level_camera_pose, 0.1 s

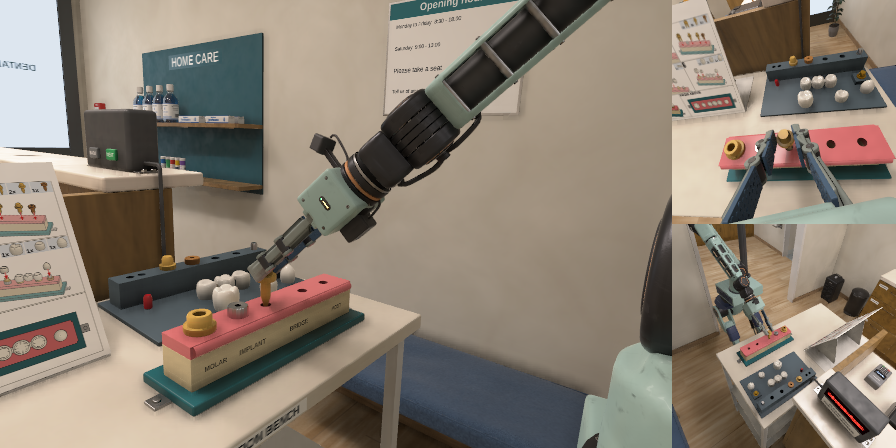R -87 178 579, -65 69 34, 46 0 89, 28. Camera 315, 1 20 98, 100 -4 0
R478545395435569534546500589028

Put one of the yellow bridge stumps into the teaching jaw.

R478549395435569534546500589000
